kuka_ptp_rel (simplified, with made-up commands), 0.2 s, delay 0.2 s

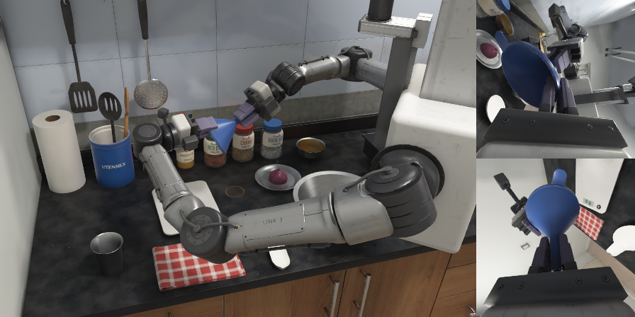R joints 77 53 -76 128 64 -39 -59, 485 -85 273, 46 75 -48, -35 -34 -87, 17. L joints 62 14 -50 66 142 -89 -5, 542 -10 274, -59 -81 2, -27 22 94, 8. Torso joints 367. Base. Camera 26 929 849, 36 -77 -54, -90 -43 1

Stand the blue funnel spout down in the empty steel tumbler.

R: GRIP(36.1)
L: GRIP(7.0)
